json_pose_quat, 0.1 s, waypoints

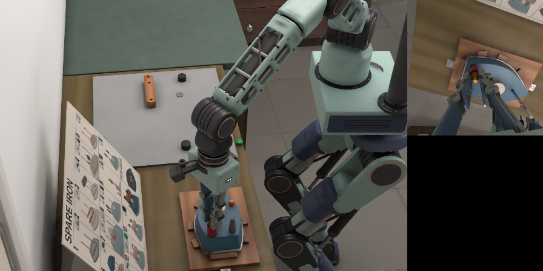R 387 463 899, 0 0 -100, 63 -77 0, 16. Base. Camera 419 1419 1988, -1 -75 -66, -100 1 1
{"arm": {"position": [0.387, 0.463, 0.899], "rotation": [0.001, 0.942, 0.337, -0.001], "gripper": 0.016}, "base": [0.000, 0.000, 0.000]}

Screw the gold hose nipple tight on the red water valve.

{"arm": {"rotation": [0.001, 0.999, 0.032, -0.001], "gripper": 0.009}}
